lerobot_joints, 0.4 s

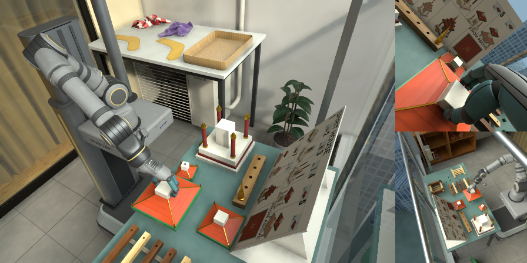R joints -76 -34 -103 118 -25 24 -21, 438 -195 120, 0 0 -100, 100 5 0, 40, tips 13 13 104, 18 65 105, 3 65 105. Torso joints 466. Camera 784 -498 708, -44 62 -66, 85 52 -8
{"j1.pos": -76.0, "j2.pos": -33.9, "j3.pos": -102.6, "j4.pos": 118.1, "j5.pos": -24.8, "j6.pos": 24.4, "j7.pos": -20.9, "grip.pos": 49, "thumb_x.pos": 12.9, "thumb_y.pos": 12.7, "thumb_z.pos": 104.3, "index_x.pos": 17.8, "index_y.pos": 64.6, "index_z.pos": 105.3, "middle_x.pos": 3.3, "middle_y.pos": 65.0, "middle_z.pos": 104.9, "t1.pos": 465.7}

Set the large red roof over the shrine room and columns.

{"j1.pos": -60.3, "j2.pos": -24.6, "j3.pos": -75.7, "j4.pos": 117.0, "j5.pos": -17.5, "j6.pos": 34.8, "j7.pos": -12.6, "grip.pos": 31, "thumb_x.pos": 13.6, "thumb_y.pos": 24.3, "thumb_z.pos": 102.5, "index_x.pos": 17.6, "index_y.pos": 56.9, "index_z.pos": 104.2, "middle_x.pos": 3.4, "middle_y.pos": 60.3, "middle_z.pos": 103.9, "t1.pos": 465.9}
